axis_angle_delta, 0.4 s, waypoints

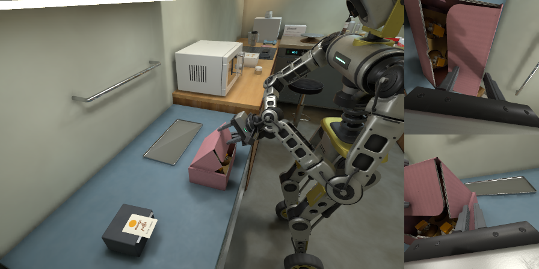R 481 -5 100, 97 9 -23, 9 -100 0, 11. L 477 95 184, 75 -24 -62, 59 -18 78, 57. Base. Camera 456 746 651, 14 -80 -58, -99 -16 -2

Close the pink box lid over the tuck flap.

right position: 0.0 0.0 -0.8; rotation: -0.35 0.93 0.14 1.6; gripper: 1.2
left position: -1.0 0.3 -3.4; rotation: 0.89 0.19 0.41 0.2; gripper: 4.5
base: 0.0 0.0 0.0
